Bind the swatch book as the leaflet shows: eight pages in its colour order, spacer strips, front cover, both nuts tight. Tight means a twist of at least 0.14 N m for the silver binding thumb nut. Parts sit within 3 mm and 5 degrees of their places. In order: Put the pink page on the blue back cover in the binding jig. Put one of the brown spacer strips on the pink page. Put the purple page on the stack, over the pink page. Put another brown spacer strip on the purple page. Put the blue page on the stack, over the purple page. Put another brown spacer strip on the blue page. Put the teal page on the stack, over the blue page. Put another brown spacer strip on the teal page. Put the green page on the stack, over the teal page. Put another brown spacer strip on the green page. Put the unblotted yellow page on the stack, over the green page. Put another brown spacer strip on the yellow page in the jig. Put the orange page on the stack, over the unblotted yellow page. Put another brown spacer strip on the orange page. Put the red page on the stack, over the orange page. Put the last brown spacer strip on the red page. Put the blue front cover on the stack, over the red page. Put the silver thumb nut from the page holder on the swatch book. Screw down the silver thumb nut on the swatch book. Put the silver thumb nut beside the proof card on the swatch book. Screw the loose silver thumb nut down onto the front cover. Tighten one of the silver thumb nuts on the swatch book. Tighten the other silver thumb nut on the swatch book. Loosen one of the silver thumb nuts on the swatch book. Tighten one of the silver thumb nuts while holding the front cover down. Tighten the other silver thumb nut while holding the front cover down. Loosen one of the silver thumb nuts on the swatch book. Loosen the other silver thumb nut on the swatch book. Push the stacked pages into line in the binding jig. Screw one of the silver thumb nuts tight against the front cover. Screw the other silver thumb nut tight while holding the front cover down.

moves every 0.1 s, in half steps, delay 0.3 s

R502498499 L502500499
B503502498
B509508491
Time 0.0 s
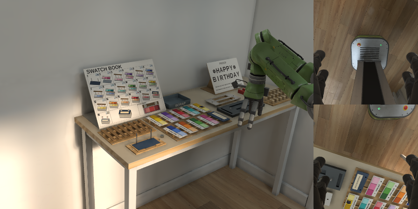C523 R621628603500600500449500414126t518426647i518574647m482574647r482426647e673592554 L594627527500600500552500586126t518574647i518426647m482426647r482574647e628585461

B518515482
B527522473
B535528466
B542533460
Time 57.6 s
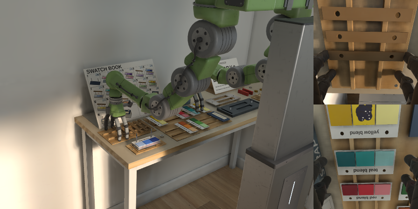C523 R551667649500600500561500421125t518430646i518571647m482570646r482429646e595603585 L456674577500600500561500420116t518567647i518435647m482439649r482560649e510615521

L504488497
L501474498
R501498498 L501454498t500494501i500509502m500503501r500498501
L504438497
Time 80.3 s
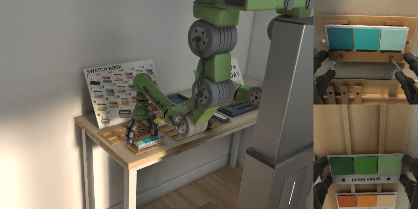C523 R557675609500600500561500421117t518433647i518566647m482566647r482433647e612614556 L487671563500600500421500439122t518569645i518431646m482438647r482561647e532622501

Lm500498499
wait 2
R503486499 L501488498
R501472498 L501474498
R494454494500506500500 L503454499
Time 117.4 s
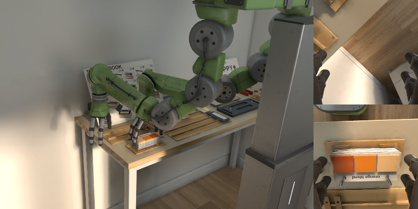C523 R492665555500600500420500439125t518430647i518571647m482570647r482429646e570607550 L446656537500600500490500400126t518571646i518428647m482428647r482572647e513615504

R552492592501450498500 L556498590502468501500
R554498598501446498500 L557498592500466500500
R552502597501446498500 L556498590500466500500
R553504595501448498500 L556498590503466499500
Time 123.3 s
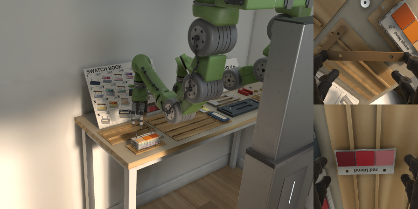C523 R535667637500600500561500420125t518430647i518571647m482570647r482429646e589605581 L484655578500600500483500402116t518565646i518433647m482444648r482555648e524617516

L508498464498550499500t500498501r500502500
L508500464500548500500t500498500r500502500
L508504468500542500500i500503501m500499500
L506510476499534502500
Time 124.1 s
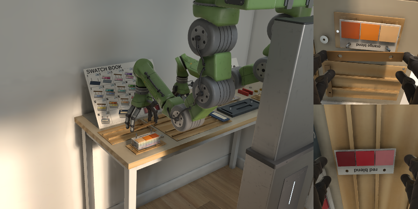C523 R535667637500600500561500420125t518430647i518571647m482570647r482429646e589605581 L487657564500600500423500436118t518566646i518433646m482438647r482562647e530618504

Li500505501m500502500r500498500
hold
L501500498
L501504498i500504501
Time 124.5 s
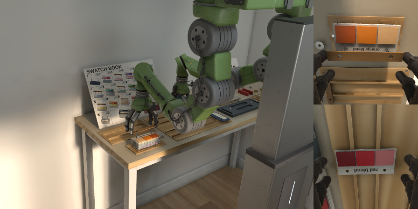C523 R535667637500600500561500420125t518430647i518571647m482570647r482429646e589605581 L487660563499600500420500439117t518566646i518433646m482438647r482562647e531619503

L501508498i500503501m500499500r500501500
L501510498500502500500t500498500
R501500498 L501510498r500502500
R501508498500498500500 L501512498m500499500
R502516501 L501512498i500503501
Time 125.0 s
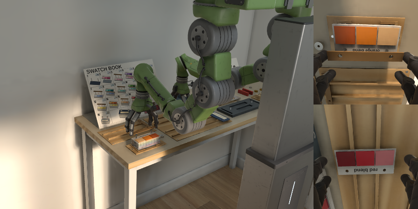C523 R535667637500600500561500420125t518430647i518571647m482570647r482429646e589605581 L487661563500600500421500439117t518566647i518433646m482439647r482561647e531620503

R502522501 L501512498
R501526498 L501512498
R502524496 L501514498
R501516498 L501512498i500504501r500499500
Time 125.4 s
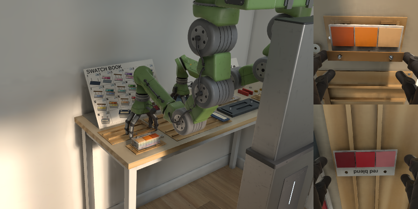C523 R535669637500600500561500421125t518430647i518571647m482570647r482429646e589605581 L487664563500600500420500440118t518566646i518433646m482438647r482562647e531620503

R501508498 L503508499m500501500
Lt500497501
hold
Rt500503500i500498500m500498500r500503501 Lt500498501i500503501
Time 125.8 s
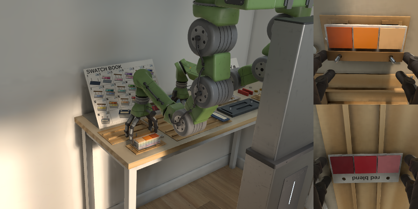C523 R535674637500600500561500421125t518430647i518571647m482570647r482429646e588606582 L487667563500600500420500440118t518566646i518432646m482438647r482562647e532621502

Rt500505500i500496500m500496500r500505501 Lt500499500i500501500
Rr500505500 Lt500501500i500499500m500499500r500501500
Rt500503500i500497500m500496500r500504500 Lt500502500i500498500m500498500r500502500
Rt500499500i500499500m500498500r500501500 Lt500502500i500498500m500497500r500503500
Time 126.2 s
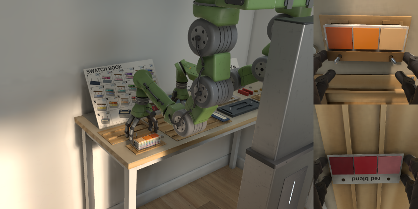C523 R535675637500600500561500421122t518431647i518569647m482569647r482431647e588606581 L487667563500600500420500440118t518566646i518433646m482439647r482561647e532621502

Rt500503501i500493502m500492502r500506502 Lt500503500i500498500m500496500r500504500
Rt500505502i500491503m500491503r500509503 Lt500504500i500496501m500492500r500507500
Rt500507501i500491502m500490502r500510502 Li500498501r500507500
Rr500510502
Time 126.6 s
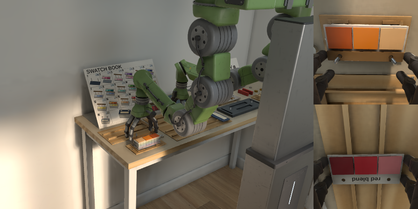C523 R535675637500600500561500421119t518433647i518567647m482567646r482433647e588606581 L487668563500600500420500440122t518568646i518430646m482436647r482564647e532621502

hold
Li500501500
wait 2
R503486499 L501486498
R501470498500502500500 L499468497500498500500
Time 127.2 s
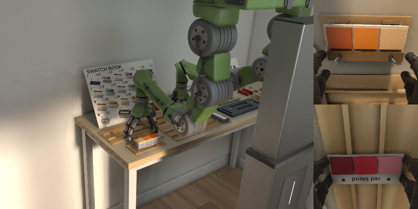C523 R535675637500600500561500421116t518434647i518566647m482566647r482434647e588606581 L487667563500600500420500440126t518572646i518428647m482429647r482572647e532621502

R497454489500506500500 L495450493500496500500
R491446475500512500500 L485440485500490500500
R474454447500528500500 L456456467500474500500
R459468421500542500500 L426482448499458497500
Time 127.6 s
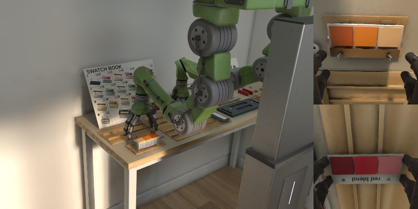C523 R535671637500600500560500420116t518434647i518566647m482566647r482434647e589606581 L486663563500600500421500439126t518572646i518429647m482429647r482572647e531621502

R451480405498550499500 L409496437498452499500
R450482404498552499500 L407498436500450500500
R450482403498552499500 L407498436499450502500
R452482404498552499500 L411498438499450502500
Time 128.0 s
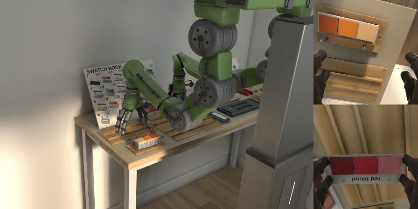C523 R529662624499600501539501408116t518434647i518566647m482566647r482434647e588606576 L475655555500600500436501423126t518572646i518428647m482429647r482572647e528618503

R454484404497552501500 L423498445499456502500
R454484404499552502500 L438498455499464502500
R452486404499552502500 L456498467499474502500
R451488405498554499500 L471498478499482502500
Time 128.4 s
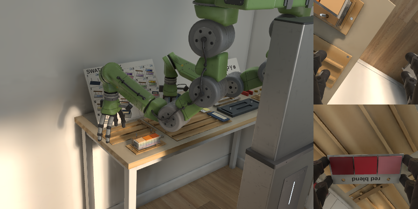C523 R517658603500600501500501400116t518434647i518566647m482566647r482434647e585607568 L454656541501600501469501405126t518572646i518428647m482429647r482572647e519617503

R454492404497554501500 L488498489499490502500
R454496404499552502500
R453498406499552502500
R454498409499550502500
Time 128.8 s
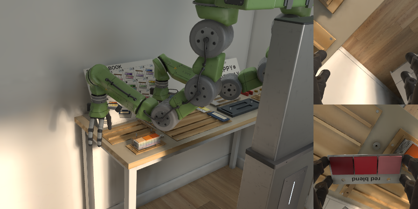C523 R506656582501600501461501408116t518434647i518566647m482566647r482434647e580607561 L445656535501600500487500401126t518572646i518428647m482429647r482572647e512616503

R462504420499544502500
R471512436499536502500
R483520464499520502500
R496522486497508501500
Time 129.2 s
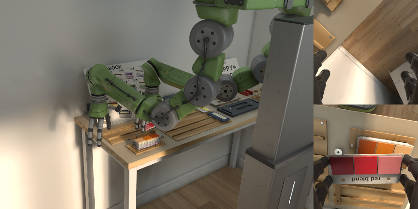C523 R496656562501600501429501429116t518434647i518566647m482566647r482434647e572606554 L445656535500600500487500401126t518572646i518428647m482429647r482572647e512616503

R503516499
hold
hold
L501498498
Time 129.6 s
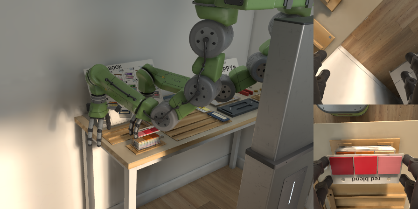C523 R492660555501600500420501440116t518434647i518566647m482566647r482434647e569606550 L445656535500600500487500401126t518572646i518428647m482429647r482572647e512616503

hold
R503504499
R504512500501498503500
R504514500
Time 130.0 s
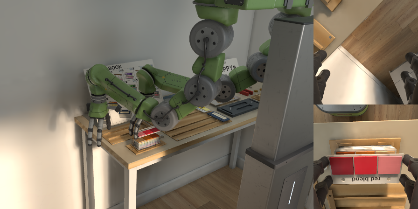C523 R492661555501600500420500439116t518434647i518566647m482566647r482434647e569606550 L445656535500600500487500401126t518572646i518428647m482429647r482572647e512616503

R503514499500500500500
R503514499
R502514501
R502510501
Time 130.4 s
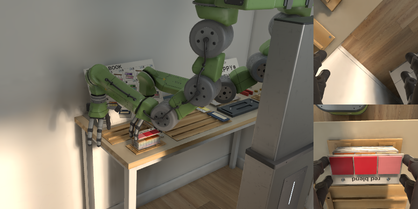C523 R492663555500600500421500439116t518434647i518566647m482566647r482434647e570607550 L445656535500600500487500401126t518572646i518428647m482429647r482572647e512616503

R502510501
hold
R504504500t500505501i500495501m500494502r500507502
Rt500502501i500498501m500498501r500503501
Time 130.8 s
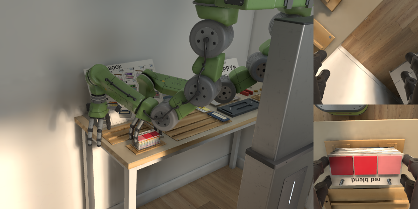C523 R492666555500600500421500439116t518434647i518566647m482565647r482434647e569607550 L445656535500600500487500401126t518572646i518428647m482429647r482572647e512616503

Rt500499500i500501500m500501500r500499500
Rt500498500i500501500m500501500r500499500
Rt500498500i500502500m500501500r500498500
Rt500497500i500502500m500502500r500498500
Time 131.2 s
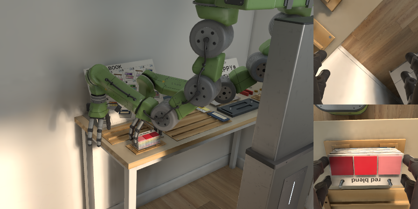C523 R492666556500600500421500439117t519434647i518567647m482566647r482433647e569607550 L445656535500600500487500401126t518572646i518428647m482429647r482572647e512616503

Rt500498500
Rm500502500
Rr500499500
Rm500501500
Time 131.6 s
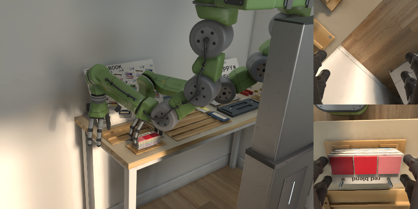C523 R492667555500600500421500439123t519430647i518569647m482568647r482431647e570607550 L445656535500600500487500401126t518572646i518428647m482429647r482572647e512616503

Ri500501500
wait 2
R503484499 L510500510500496500500
R504470500 L517500523500492500500
R511452506500496500500 L527502538500488500500
R523442517500490500500 L537504554500482500500
R550458538500478500500 L547508569499476502500
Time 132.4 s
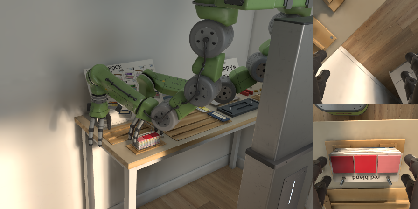C523 R492665555500600500421500439125t519430647i518571647m482570646r482430647e570607550 L446656536500600500489500401126t518572646i518428647m482429647r482572647e512616503

R574484561500466500500 L555508580499472502500
R589498571501460498500 L558508586502470501500
R591500572501458498500 L559510589503470499500
R589502571501458498500 L557510588503470499500
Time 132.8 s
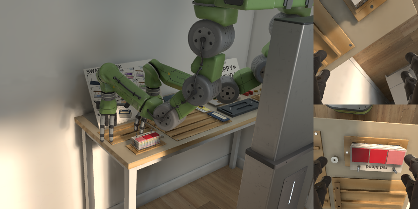C523 R500656561499600500429499430125t519430647i518571647m482570646r482430647e574608552 L454658549500600499505499400126t518572646i518428647m482429647r482572647e515617506

R589504571501458498500 L558510586502470501500
R589506571502460496500 L558510586502470501500
R591508572502460496500 L558510586503470499500
R591510572501458498500 L556510585503470499500
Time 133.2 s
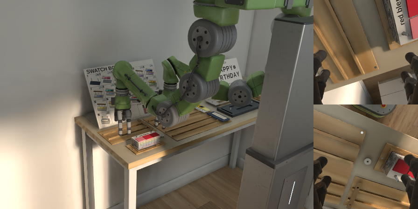C523 R518656577499600500454499411125t519430647i518571647m482570646r482430647e589612556 L466660568500600499527500404126t518572646i518428647m482429647r482572647e517618513

R591512572501458498500 L554510584503470499500
R589512571501458498500 L548510574502474501500
R589512571501458498500 L541510559502480501500
R589512571503458499500 L527514538503486499500
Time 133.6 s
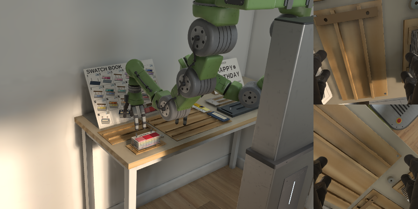C523 R537657592499600499483499401125t519430647i518571647m482570646r482430647e602614557 L479663587500600499549499413126t518572646i518428647m482429647r482572647e519616522

R590512569503460499500 L514514521503492499500
R588512568502460496500 L505510507
R588512568502458496500
R587512570503458499500
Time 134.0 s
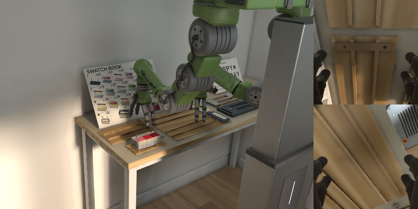C523 R556660608499600499515499401125t519430647i518571647m482570646r482430647e611614556 L486666599500600499560500420126t518572646i518428647m482429647r482572647e521613530

R587512570503460499500
R578512561501464498500
R565512549501470498500
R544514533503480499500
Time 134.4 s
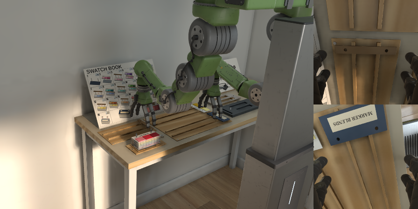C523 R575663623499600499544500410125t519430647i518571647m482570646r482430647e614612558 L486667600500600500561500421126t518572646i518428647m482429647r482572647e521613531

R525516521503490499500
R511510506
R503502499
hold
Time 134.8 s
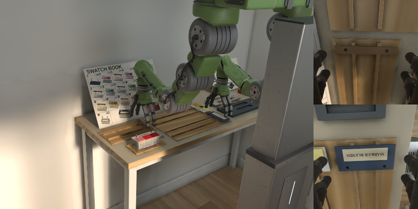C523 R587666633499600499560500420125t519430647i518571647m482570646r482430647e615612562 L486667600500600500561500421126t518572646i518428647m482429647r482572647e521613531

hold
hold
L501506498
L501516498
L501524498
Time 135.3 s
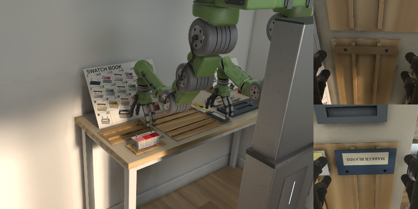C523 R587667633500600500561500421125t519430647i518571647m482570646r482430647e616612562 L486667600500600500561500421126t518572646i518428647m482429647r482572647e521613531

L499526497
L500524496
L502518496
L501510498
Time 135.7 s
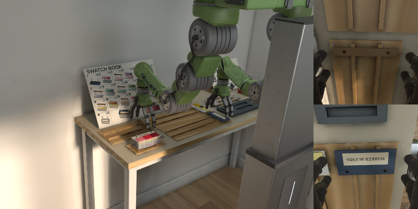C523 R587667633500600500561500420125t519430647i518571647m482570646r482430647e616612562 L486670600500600500561500421126t518572646i518428647m482429647r482572647e521614531

hold
hold
Lt500496501i500503500m500502500r500498500
Lt500494501i500505500m500504500r500496500
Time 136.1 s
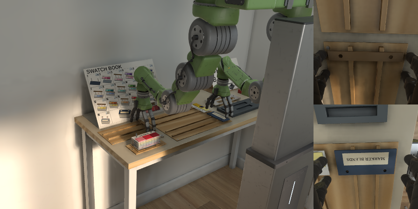C523 R587667633500600500561500420125t519430647i518571647m482570646r482430647e616612562 L486675600500600500561500420126t518572646i518428647m482429647r482572647e521614530

Lt500495500i500505500m500504500
Lt500497500i500504500m500504500r500496500
Lt500502500i500499500m500503500r500497500
Lt500501500i500501500m500500499r500501500
Lt500496501i500507502m500505501r500496501
Lt500493501i500512502m500509502r500492502
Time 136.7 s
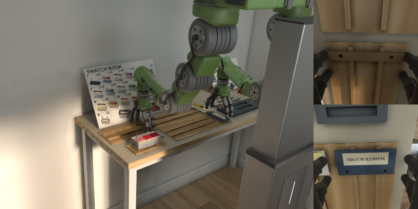C523 R587667633500600500561500420125t519430647i518571647m482570646r482430647e616612562 L486675600500600500561500421118t518567647i518433646m482434647r482567647e521614530

Lt500493501r500491502
Lt500493501i500511502
Lt500492502m500502501
Lt500493502i500511502m500501500r500498500
Li500510502
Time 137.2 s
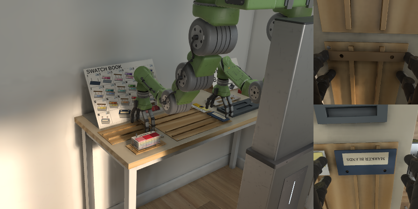C523 R587667633500600500561500420125t519430647i518571647m482570646r482430647e616612562 L486674600500600500561500421116t518567647i518435647m482440648r482562648e521614530

L502500496
L502488496
L501474498
L500452496500504500500i500509501m500502500r500498500
L500436487500512500500t500494501i500508501
L500436475500528500500m500501500r500499500
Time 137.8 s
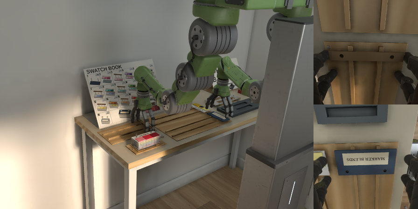C523 R587667633500600500561500420125t519430647i518571647m482570646r482430647e616612562 L486673600500600500561500421116t518567647i518435647m482442648r482560648e521614530

L501446464498544499500t500495501i500507502m500498500r500502500
L501462457498550499500t500497501i500506502m500496500r500503500
L502474455498552499500i500504501m500495499r500504499
L502486455498554499500t500498501r500504499
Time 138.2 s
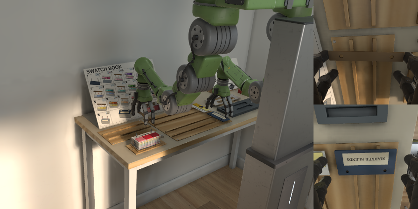C523 R587667633500600500561500420125t519430647i518571647m482570646r482430647e616612562 L486662597499600501552501414116t518567647i518435646m482443648r482558648e521614529

L501492457498554499500t500496501i500505501m500499500r500501500
L499498456498554499500t500495501i500507501m500502500r500499500
L502500455498552499500t500494501i500509502m500504501r500496501
L502500455500552500500t500493501i500510502m500505501r500495501
